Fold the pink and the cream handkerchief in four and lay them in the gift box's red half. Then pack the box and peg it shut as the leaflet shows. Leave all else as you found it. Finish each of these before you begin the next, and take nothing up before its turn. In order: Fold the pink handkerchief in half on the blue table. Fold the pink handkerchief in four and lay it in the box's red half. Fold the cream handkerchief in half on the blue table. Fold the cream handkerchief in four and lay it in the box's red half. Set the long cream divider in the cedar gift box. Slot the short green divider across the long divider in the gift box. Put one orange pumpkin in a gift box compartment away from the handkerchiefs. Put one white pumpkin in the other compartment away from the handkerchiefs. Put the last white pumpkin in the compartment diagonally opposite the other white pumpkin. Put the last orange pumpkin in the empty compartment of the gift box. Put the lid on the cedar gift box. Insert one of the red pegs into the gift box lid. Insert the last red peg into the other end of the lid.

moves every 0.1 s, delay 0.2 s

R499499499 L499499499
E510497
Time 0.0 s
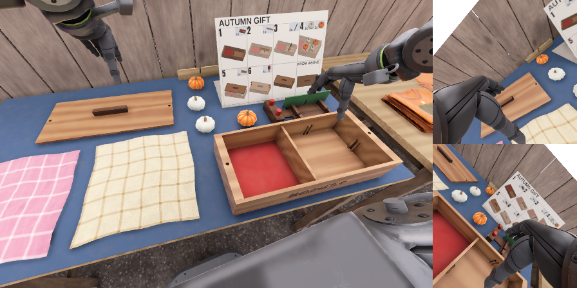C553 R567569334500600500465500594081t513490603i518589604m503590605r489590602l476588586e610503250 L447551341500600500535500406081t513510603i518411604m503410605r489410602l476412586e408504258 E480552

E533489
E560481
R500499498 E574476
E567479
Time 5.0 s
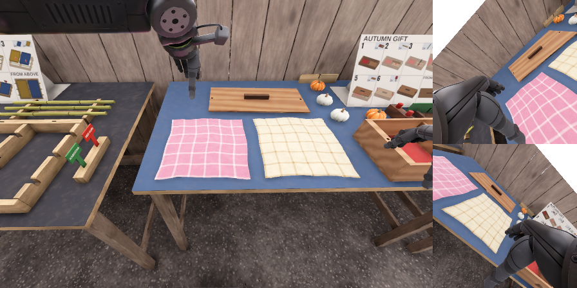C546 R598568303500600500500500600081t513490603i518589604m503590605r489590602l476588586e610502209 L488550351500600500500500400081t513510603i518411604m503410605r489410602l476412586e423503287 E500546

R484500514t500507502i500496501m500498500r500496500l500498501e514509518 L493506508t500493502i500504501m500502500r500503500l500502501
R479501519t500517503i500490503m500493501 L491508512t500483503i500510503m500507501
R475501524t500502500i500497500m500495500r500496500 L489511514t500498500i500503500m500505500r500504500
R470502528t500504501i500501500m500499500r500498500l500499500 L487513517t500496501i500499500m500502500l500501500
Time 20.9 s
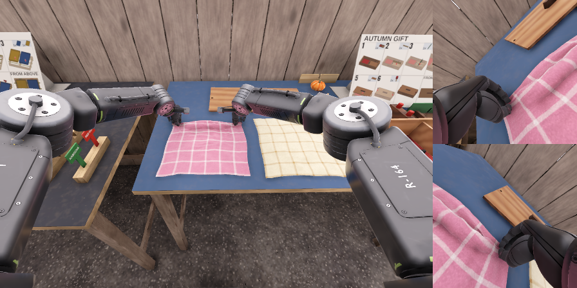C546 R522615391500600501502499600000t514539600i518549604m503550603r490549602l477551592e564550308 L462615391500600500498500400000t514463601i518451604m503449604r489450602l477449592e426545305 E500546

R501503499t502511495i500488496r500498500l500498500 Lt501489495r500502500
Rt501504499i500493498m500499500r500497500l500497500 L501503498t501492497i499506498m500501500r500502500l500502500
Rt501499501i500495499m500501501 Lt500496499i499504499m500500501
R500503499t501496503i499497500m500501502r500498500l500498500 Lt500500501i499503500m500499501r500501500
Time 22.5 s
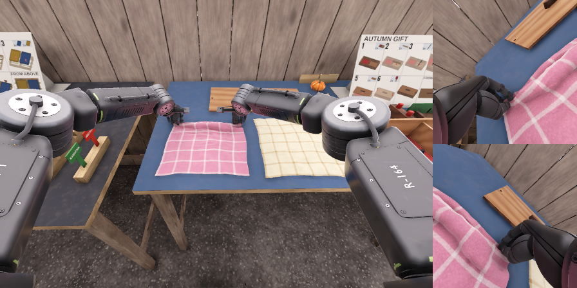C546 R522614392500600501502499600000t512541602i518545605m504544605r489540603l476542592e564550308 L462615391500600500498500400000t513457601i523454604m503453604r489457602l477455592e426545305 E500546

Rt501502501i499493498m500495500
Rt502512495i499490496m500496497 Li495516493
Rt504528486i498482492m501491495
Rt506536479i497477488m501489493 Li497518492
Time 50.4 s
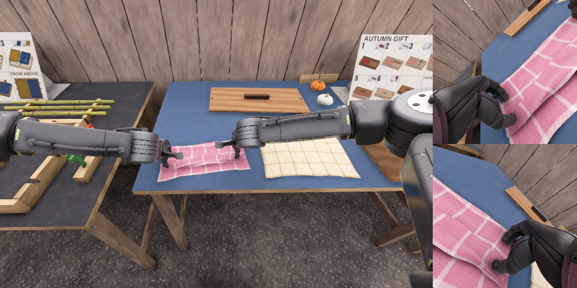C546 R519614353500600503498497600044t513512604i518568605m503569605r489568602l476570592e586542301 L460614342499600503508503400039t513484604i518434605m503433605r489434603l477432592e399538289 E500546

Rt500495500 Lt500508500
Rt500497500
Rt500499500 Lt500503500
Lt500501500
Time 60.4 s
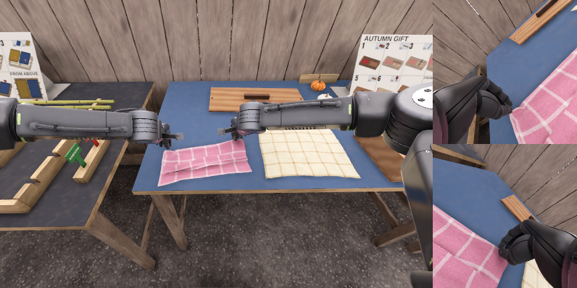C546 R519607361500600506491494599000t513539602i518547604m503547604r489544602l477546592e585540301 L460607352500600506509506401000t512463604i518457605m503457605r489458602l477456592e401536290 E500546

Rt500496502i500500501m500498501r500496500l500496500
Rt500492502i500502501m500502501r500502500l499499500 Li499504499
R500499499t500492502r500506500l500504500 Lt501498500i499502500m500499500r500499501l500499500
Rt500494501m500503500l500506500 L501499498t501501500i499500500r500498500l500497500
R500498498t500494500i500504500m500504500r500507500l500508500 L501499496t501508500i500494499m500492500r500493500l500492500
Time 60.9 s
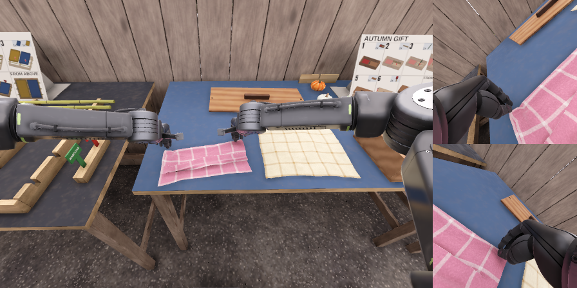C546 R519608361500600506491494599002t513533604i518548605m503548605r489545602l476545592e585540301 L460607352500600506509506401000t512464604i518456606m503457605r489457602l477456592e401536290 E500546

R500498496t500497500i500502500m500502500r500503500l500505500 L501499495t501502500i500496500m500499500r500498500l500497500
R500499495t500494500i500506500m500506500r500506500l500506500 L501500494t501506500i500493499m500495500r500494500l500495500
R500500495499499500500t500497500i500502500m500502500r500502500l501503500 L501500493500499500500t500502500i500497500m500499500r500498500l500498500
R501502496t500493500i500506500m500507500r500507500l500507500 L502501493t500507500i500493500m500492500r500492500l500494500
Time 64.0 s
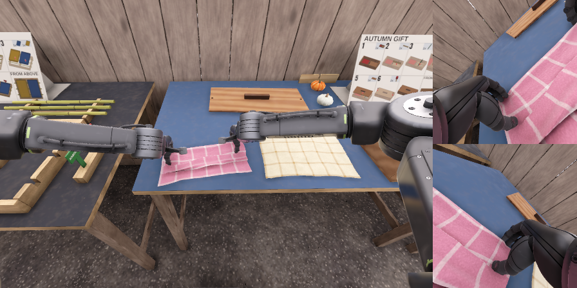C546 R519614359499600505488495599040t513513604i518566605m503565605r489566602l477568592e586545301 L461614346499600504512505401040t512487604i518435605m503435605r489434602l477432592e401540291 E500546

R500502500t500502500i499499500m500499500r500496500l500496500 L500502500t501497500i500502500m500501500r500504500l500504500
Rt501509499i499495499m500497499r500494500l500494500 Lt501491499i500505499m500502499r500506500l500506500
Rt501516498i499492499m500496499 Lt501486498i500507499m500504499
Rt502518497i500491499m500495499l500497500 Lt501485498i500507499l500503500
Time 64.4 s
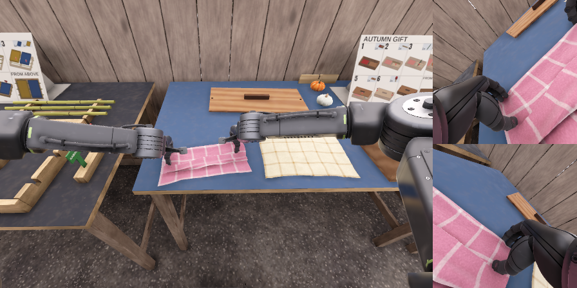C546 R519614360499600505488495599038t512514604i518566605m503565605r489564602l476566592e585545302 L462614346500600504512504401039t512486604i518435605m503435605r489436602l477434592e401540292 E500546

Rt501514497i500492499m500495500r500497500l500497500 Lt501487497i500507499m500504500r500503500l500503500
Rt500505499m500495500r500495500l500495500 L500501499t501494499i500504500m500504500r500504500l500504500
R501500499i500498500m500497500r500496500 L500501499t500499500r500504500l500504500
R501500499501500500500t499494502i500502501m500500501r500499500l501500500 Lt500503502r500504500l500504500
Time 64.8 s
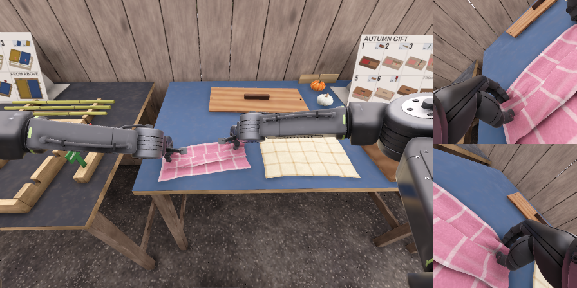C546 R519615360499600505488495599013t514532601i517555604m503559604r489559602l476561592e585545302 L461615346499600504512504401017t513471602i518444604m503439604r489441602l477439592e401540291 E500546

R501501499t499490503i500504502r500502500 L500501498501500500500t500504501
R500501499501500500500t499488503r500503500l500503500 L500502499t499506502i500498501m500500501r500499500l500499500
Ri500501500m500499500r500501500l500500499 L500502499501500500500m500498501
R500503498501500500500t499490503 L500502499t499509503m500501501r500497500l500497500
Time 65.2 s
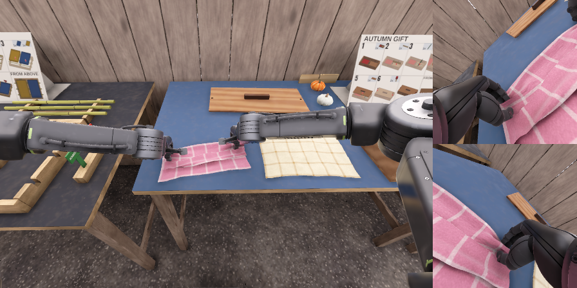C546 R519615360499600506488494599016t513529602i517557605m503558605r489557602l477559592e586545301 L461615346499600505512505401015t513470602i518445605m503442604r489446602l476444592e401541291 E500546

Rt500496502i500498500r500496500l500496500 L500502499501500500500t499506502i500501500m500503500r501500500l501500500
R501503499502500501500t500504499i500495499m500498499r500494500l500494500 L500503499501500501500t500500501i500503499m500501500r500504500l500504500
R501503499t501510497i500491498m500497499 L500503499502500501500t501492498i500507498m500503499r500505500l500505500
R501502499502501500500t501513496i500491498m500495499r500496500 Lt501487496i500509498m501504499
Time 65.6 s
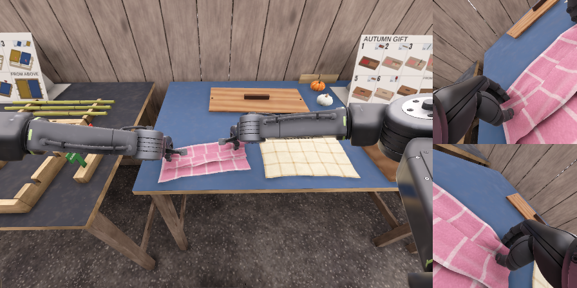C546 R519615360499600507488493599017t513527603i517557605m503557605r489556602l477558592e586545302 L462615346500600506512506401016t513472603i518444605m503443605r490444602l477442592e401541292 E500546

R500502500502501500500 L500502499502500500500t501488496r500502500l500502500
R500501500502500500500i500494498r500498500l500498500 L500501499502500500500i500505499m500503499r500502500l500502500
R500501499502500501500t501506498i500494498m500497499r500497500l500497500 L500501498502500500500t500495498i500505499m500503500r500502500l500503500
R501501498503500500500t501507498m500497499 L500501498502500500500t501494498r500502500
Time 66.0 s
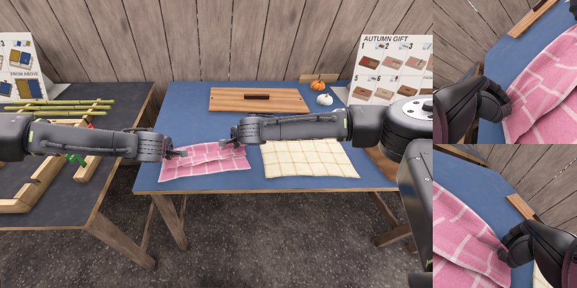C546 R519615360499600509489491599003t514536601i517550604m503554604r489551602l477553591e586546301 L461615347499600509512509401002t514462601i518451604m504446604r489448602l476446592e401541291 E500546

R500501499503500500500m500496499 L500502499503500500500r500502500
R500502499503500500500i500494498r500499500l500499500 L500502499503500500500i499506499m500502500r500502500l501502500
R500502499503500501500t501507497i500493498r500499500l500499500 L500502499503500501500t501493497i499506498r500502500
R501502499503500501500 L500502499503500501500i499507498m500503499
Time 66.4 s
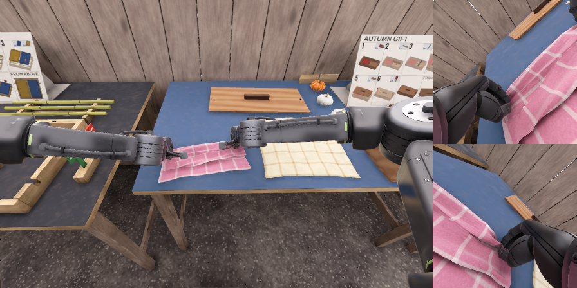C546 R519615360499599512488488599002t513536601i518550604m503553604r489549602l477551591e587547301 L461615346499599512512512401000t514462601i518451604m504448604r489451602l476449592e401542291 E500546

R501503499503500500500m501496499r500499500l500499500 L500503499t501492497r500502500l500501500
R501502499503500500500 L500503498503500500500
Ri499492498r500499500
R500502500t501507498l500499500 L500502499l500501500
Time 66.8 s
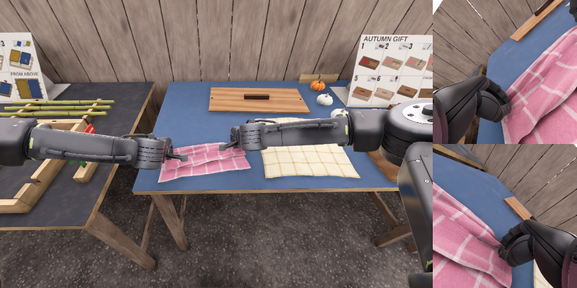C546 R519615360498599516488484598001t514537601i518550604m504551604r489548602l477549591e587548301 L461615346498599516512516402000t513462601i517451604m504449604r489453602l477451592e401543291 E500546

R500503500501500500500
Rt501508497m500497499r500499500
Rt501509497i500491497m500496499l500499500 L500503500t501492497
R501502500r500499500
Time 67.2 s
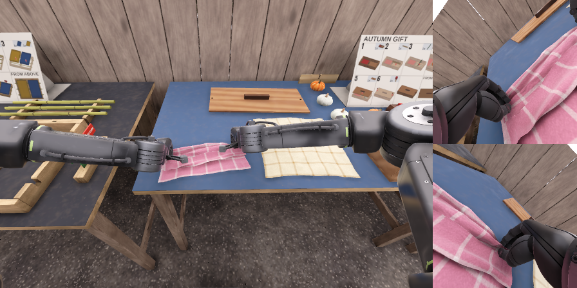C546 R519615360498598518488482598001t514537602i517550605m504551604r489547602l477548591e588548301 L462615346498599517512517402000t513462601i517451605m504449604r489454602l477452592e401543291 E500546

hold
Rr500499500l500499500 Li500508498
Ri499490497 Li500508497m500503499
hold
Rt501509496r500499500
Rt501510496m500495499
R500502499l500499500 L500502499
R500500499 L500500500
R500498499m500495498r500499500 L500498500
R500494499i499489497 L500494501
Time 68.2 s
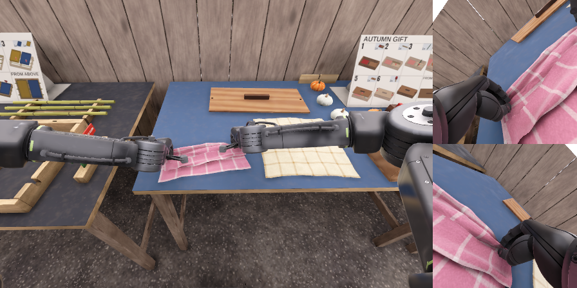C545 R519615360498598518488482598000t514537602i518550605m504550605r489545603l476546591e588548301 L462615347498599517512517402000t514461601i518451605m503450604r489454602l477452592e401543292 E500546

R501490498i499489496 L500490500
R501487497t501511495r500499499l500499500 L500487500
R501486497t501512495 L500486500r500501500
R500486498 L500486501i499509497
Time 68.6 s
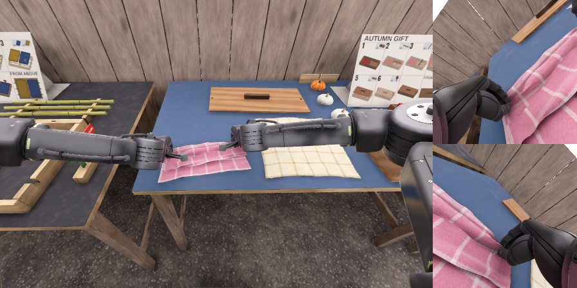C546 R519611359498598518488482598000t514536602i517549606m504549605r489544602l476546591e589546300 L462612346498599517512517402000t514461601i518451605m503451604r489454602l477452592e400542290 E500546

R500487499r500499500 L500487501
R500487498 L500487501l500501500
R501487498 L500487501t501491496
R501487497 L500487501
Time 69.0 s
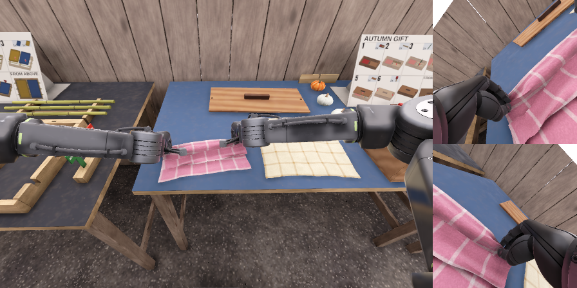C546 R519608359498598518488482598000t514536603i517549605m504549605r489544602l476545591e589544300 L461608347498599517512517402000t513462602i517451605m503451603r489454602l477452592e399540290 E500546

R501489498e500492499 L500488501e501492499
R500491498 L500491500
R500494499 L501494500
hold
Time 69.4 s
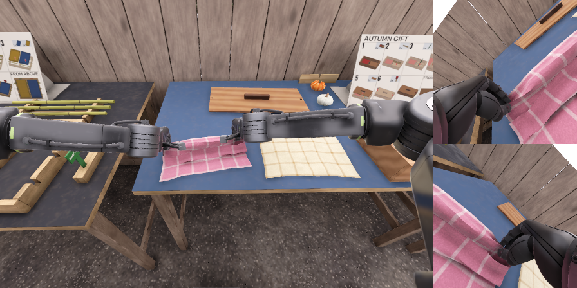C546 R519604358498598518488482598000t514536603i517549605m504549605r489543602l476545591e590541299 L461604348498599517512517402000t513462602i517451605m503451603r489454602l477453592e399537289 E500546

hold
hold
hold
R500497499499501500500 L500497499
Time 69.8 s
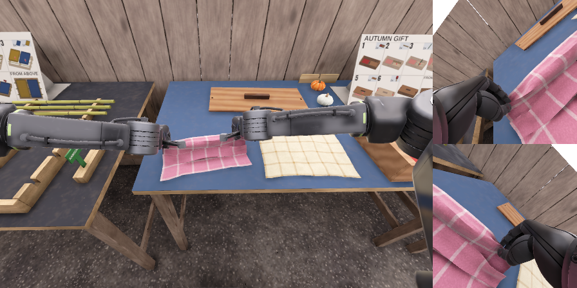C546 R519603358498598518488482598000t514536603i517549605m504549605r489543602l476545591e590541299 L461603348498599517512517402000t513462602i517451605m503451603r489454602l477453592e399537289 E500546

R500494498 L500494500499501500500
R500488497498502500500 L499489501498502500500
R501484496497502500500 L499484503497502500500
R501480496496502500500 L499480504496503500500
R500478496495503500500 L499478504496503500500
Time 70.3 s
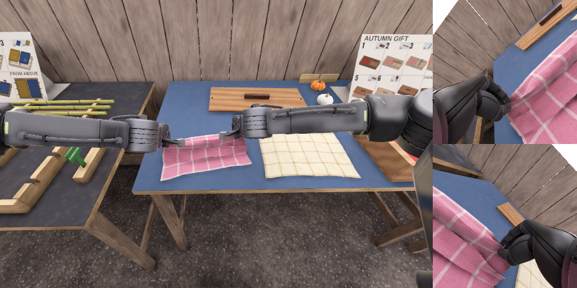C546 R519600357498599515490484598000t514536603i517549605m504549605r489543602l476545591e590539299 L461600348498599515510515402000t513462602i517451605m503451603r489454602l477453592e399535288 E500546

R500477497495503500500 L499477505496503500500
R500477496494503500500e495484499 L499476504495503500500e500486496
R500477496495503500500 L499476505495503500500e502486497
R500477496495503499500 L499477504495504500500e502487497
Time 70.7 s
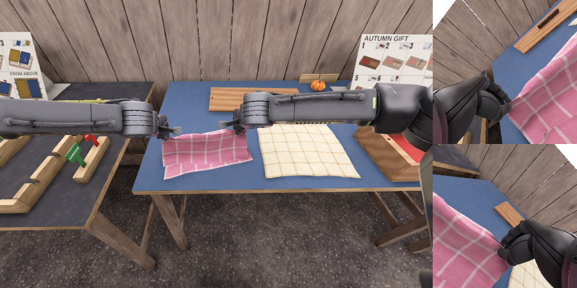C546 R519593357499599510493490599000t514536603i517549605m504549605r489543602l476545591e589534298 L461593350499599510507510401000t513462602i517451605m503451603r489454602l477453592e398531286 E500546

R500477496495503499500 L499477505496503500500
R501477496495503499500 L499477504496503500500
R501478496495503500500 L499478504496502500500
R500480496496502500500 L499480504497502500500
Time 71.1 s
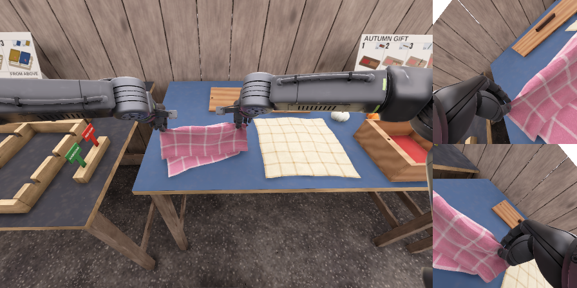C546 R519585355500600504497496600000t513536603i517549605m504549605r489543602l476545591e588529297 L460585352499600504503504400000t513462602i517451605m503451603r489454602l477453592e399527285 E500546

R500485497e497490498 L500484503
R500489497e497489498 L500489502499501500500
hold
L500497499
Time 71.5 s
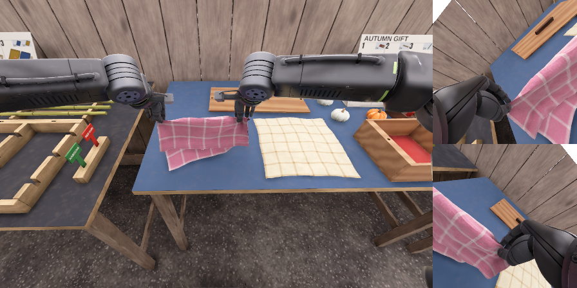C546 R519579354500600500499500600000t513536603i517549605m504549605r489543602l476545591e587526296 L460579353499600501501501400000t513462602i517451605m503451603r489454602l477453592e399525285 E500546

R501499499
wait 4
R500500499 L501500499500499500500
R500501500500499500500 L501501498
R501503501500498500500 L501503497500498500500
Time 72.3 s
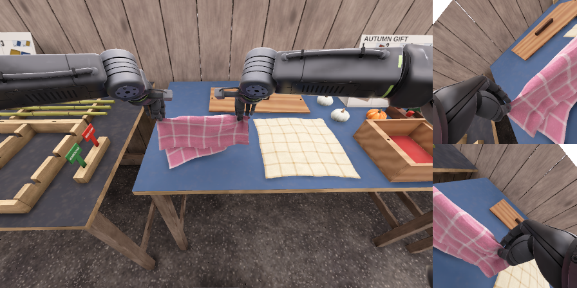C546 R519578354500600500499500600000t513536603i517549605m504549605r489543602l476545591e587525296 L460579353499600500501500400000t513462602i517451605m503451603r489454602l477453592e399525285 E500546

R501505502500497500500 L501505495500497500500
R501507503501496500500 L502506494500495500500
R501508503501495500500 L503507493500495500500
R501509503501495500500 L503507493500495500500
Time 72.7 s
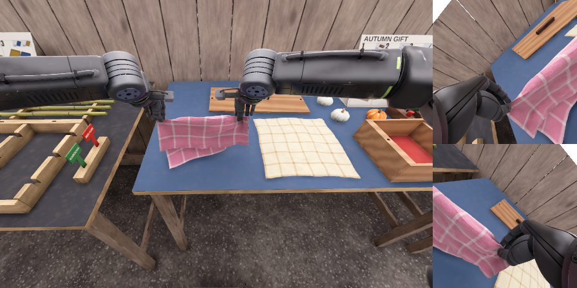C546 R519580355500600499497501600000t513536603i517549605m504549605r489543602l476545591e588526296 L460580352500600500503500400000t513462602i517451605m503451603r489454602l477453592e400525285 E500546

R501508503500495500500 L502507494500495500500
R501508504500495500500 L502508494500494500500
R501508504500495500500 L502508493500494500500
R501509504500494500500 L502508493500494500500
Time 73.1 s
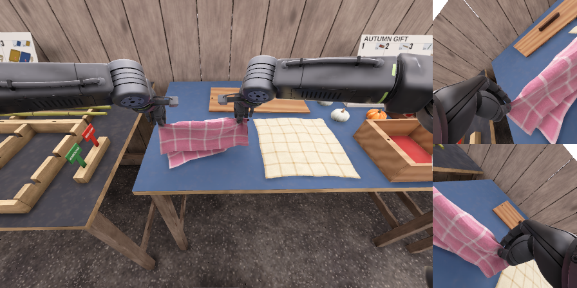C546 R519583356500600500490500600000t513536603i517549605m504549605r489543602l476545591e588528297 L461583350500600500510500400000t513462602i517451605m503451603r489454602l477453592e400526286 E500546

R501508503501494500500 L502507493500495500500
R501508503501495501500 L502508493500495500500
R501508503500495500500 L503508493500495500500e505500504
R501508503500496500500 L502507494500496500500e505499503
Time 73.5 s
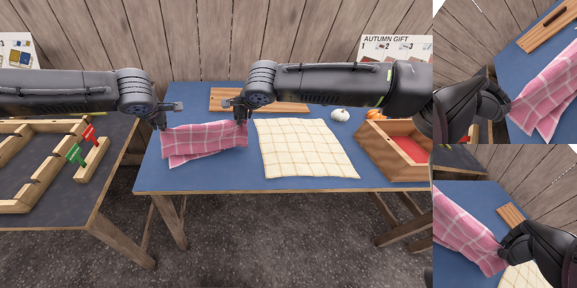C546 R520586358500600501483499599000t514536603i517549605m504549605r489543602l476545591e589531297 L462586348500600500517500402000t513462602i517451605m503451603r489454602l477453592e401526287 E500546

R501507503500497500500 L502506494500497500500
R501505502 L501504495
R501503501 L501503496
hold
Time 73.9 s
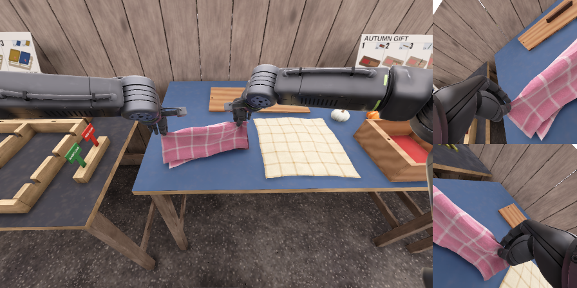C546 R520589359500600500479500598000t514536603i517549605m504549605r489543602l476545591e589533297 L462588347500600500521500402000t513462602i517451605m503451603r489454602l477453592e402526288 E500546

hold
hold
hold
hold
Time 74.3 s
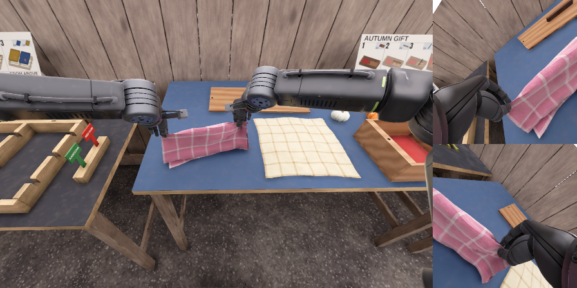C546 R520589360500600500479500598000t514536603i517549605m504549605r489543602l476545591e589533297 L463589346500600500522500402000t513462602i517451605m503451603r489454602l477453592e402526288 E500546

R500500499
R501501500 L501500498
R501502501 L502502497
R502503503 L503504496
R502505504e497501502 L504506496
R502506505 L504508496
R501507506 L503510499
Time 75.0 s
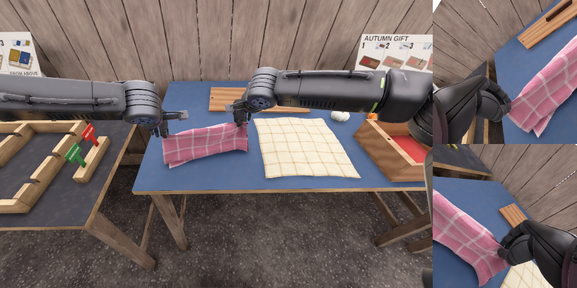C546 R520590361500600500479500598000t514536603i517549605m504549605r489543602l476545591e589533298 L463590345500600500522500402000t513462602i517451605m503451603r489454602l477453592e403526288 E500546

R500508507 L502511501
R499509508 L501511505
R499509509 L499511507
R498509509499500500500 L498510509499499499500
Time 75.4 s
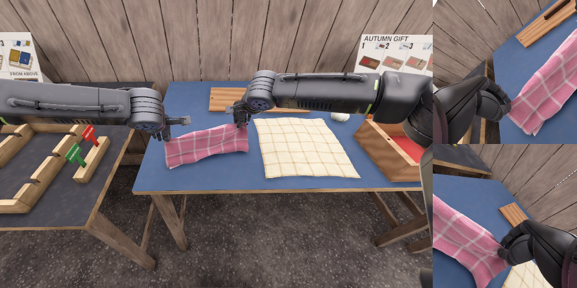C546 R521593363500600500479500598000t514536603i517549605m504549605r489543602l476545591e588535299 L464593346500600500522500402000t513462602i517451605m503451603r489454602l477453592e404528290 E500546

R498509509498499499500 L497509509498499499500
R497509508497499499500 L497509509497499499500
R497510508497499499500 L497509509497499499500
R496510507497499499500 L498509510497499499500
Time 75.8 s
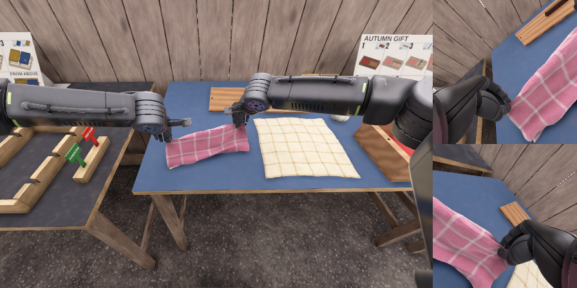C546 R520597367501600498478502598000t514536603i517549605m504549605r489543602l476545591e585537301 L463598349501600498522498403000t513462602i517451605m503451603r489454602l477453592e404531291 E500546

R497510507497499499500 L498510509496499499500
R497510507496499499500 L498510509496499499500
R497510507496499499500 L497510508496499499500
R497510507496499499500 L497510508496499499500
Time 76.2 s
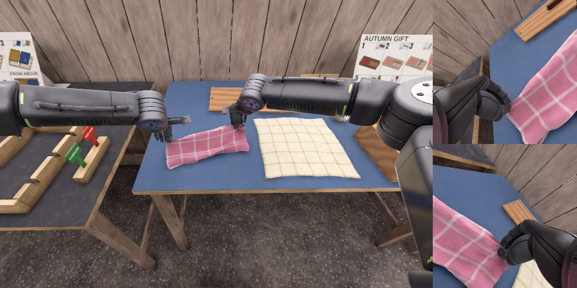C546 R519601369502600494477506597000t514536603i517549605m504549605r489543602l476545591e581540303 L463601352502600493524493403000t513462602i517451605m503451603r489454602l477453592e406533293 E500546

R497511506496499499500 L497510508496499499500e507504506
R497511506496499499500 L497510508497499499500
R497511506496499499500 L498511508497499499500
R498512505497499499500 L498511508497499499500
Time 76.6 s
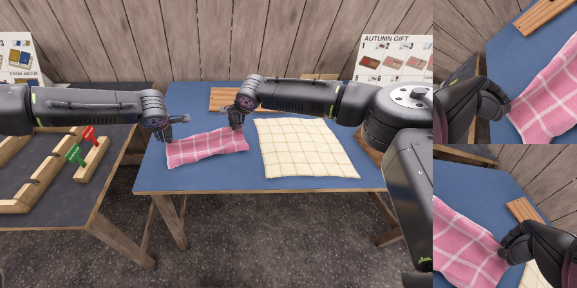C546 R518605372503599489476512596000t514536603i517549605m504549605r489543602l476545591e576543304 L462605355503599488525488404000t513462602i517451605m503451603r489454602l477453592e408535294 E500546

R498511505497499499500 L497510507496499499500
R498510505497499499500 L498509507496499499500
R497509504497499500500 L498509506497499499500
R498507503497499500500 L499507505498499499500
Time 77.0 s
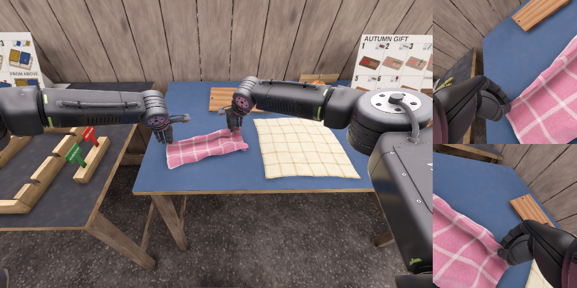C546 R517609374505599484475517595000t514536603i517549605m504549605r489543602l476545591e572546306 L461609358505599484525483405000t513462602i517451605m503451603r489454602l477453592e409537296 E500546

R499506502 L499506503
R500504502499499499500 L499504502499500500500
R500503501 L499503501499500500500
hold
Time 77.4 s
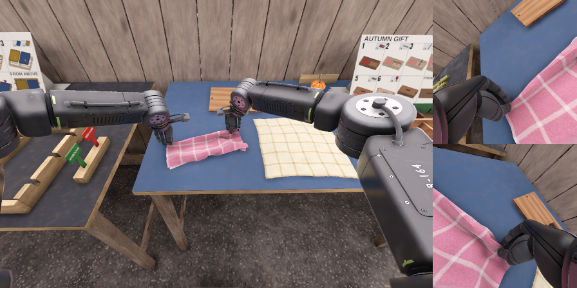C546 R516612376505598481474520594000t514536603i517549605m504549605r489543602l476545591e569549306 L460612360506598481526480406000t513462602i517451605m503451603r489454602l477453592e410539297 E500546

R500500499500500500500
hold
hold
R500499499
R500498501
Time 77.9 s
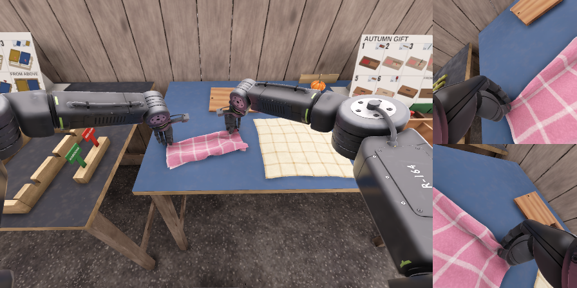C546 R516613376506598481474520594000t514536603i517549605m504549605r489543602l476545591e569549307 L460613360506598480526479406000t513462602i517451605m503451603r489454602l477453592e411539297 E500546

R499497503500499500500
R498496504499498500500
R497496505499497500500
R497496507500497500500
R497497507500497500500
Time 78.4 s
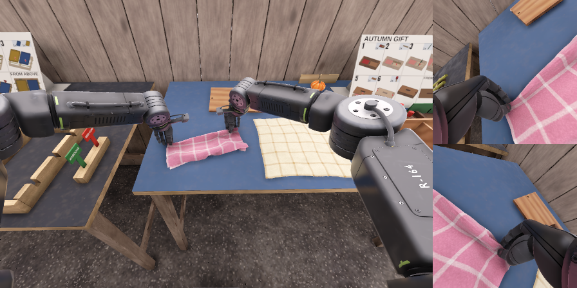C546 R515612378506598480472521594000t514536603i517549605m504549605r489543602l476545591e566550307 L460613360506598480526479406000t513462602i517451605m503451603r489454602l477453592e411539297 E500546

R498498507
R497499507500497500500
R497501508
R497502507501497500500
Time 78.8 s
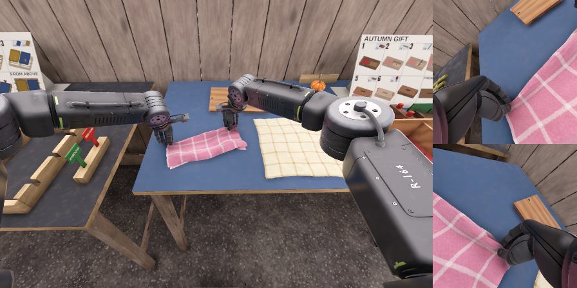C546 R514611380507598480469522593000t514536603i517549605m504549605r489543602l476545591e562551308 L460613360506598480526479406000t513462602i517451605m503451603r489454602l477453592e411539297 E500546

R498503506
R499502504
R499501502
R500500501500500501500
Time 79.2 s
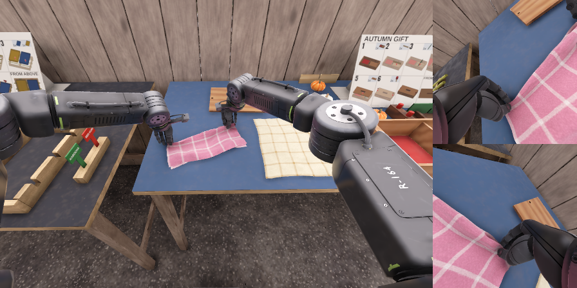C546 R513612383507598480466521592000t514536603i517549605m504549605r489543602l476545591e558553308 L460613360506598480526479406000t513462602i517451605m503451603r489454602l477453592e411539297 E500546

R500500499
hold
hold
hold
